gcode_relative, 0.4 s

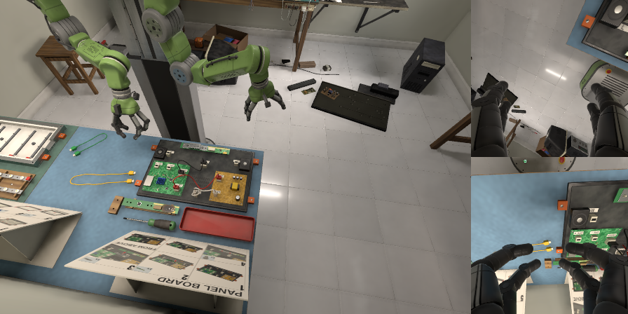R 312 19 145, 36 1 -93, 1 100 1, 44, tips 18 -30 130, 18 30 131, -18 23 147, -18 -23 146. L 127 521 177, -17 21 -96, 34 -90 -25, 126, tips 18 74 147, 18 -74 147, -18 -74 147, -18 74 147. Base. Camera 799 503 825, -55 -8 -83, -16 99 1

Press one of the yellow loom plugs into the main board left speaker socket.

T1 G91 G1 X-0.5 Y3.3 Z0.1 A-0.2 B0.0 C0.0 S43.9
T2 G91 G1 X-0.5 Y3.4 Z-1.8 A-0.2 B0.0 C0.0 S126.1
M100 (base) -0.2 1.7 0.0
